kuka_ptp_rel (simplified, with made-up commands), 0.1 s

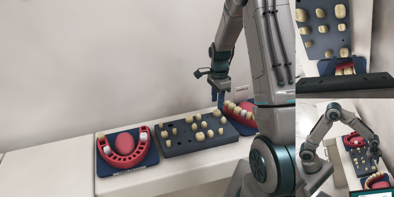R joints 53 31 -2 110 2 39 -104, 337 -394 105, 0 -1 -100, 73 -68 1, 42. Torso joints 531. Base. Camera 78 379 627, 54 -66 -52, -81 -58 -11

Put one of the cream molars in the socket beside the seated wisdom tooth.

PTP_REL {A1 0.03, A2 0.36, A3 0.02, A4 0.01, A5 0.01, A6 -0.35, A7 -0.02}
